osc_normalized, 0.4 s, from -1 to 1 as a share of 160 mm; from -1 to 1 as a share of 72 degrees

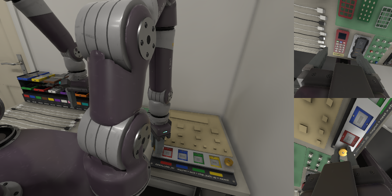R 269 -239 39, 0 1 -100, -81 -58 0, 26. L 331 93 144, 0 0 -100, 0 -100 0, 94. Base. Camera -127 -286 438, 88 19 -44, 22 -98 1

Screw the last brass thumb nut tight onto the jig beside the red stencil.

[0.003, -0.002, -0.001, -0.004, 0.002, -0.079, 0.70, 0.000, 0.000, 0.000, 0.000, 0.000, 0.000, -1.00, 0.000, 0.000, 0.000]
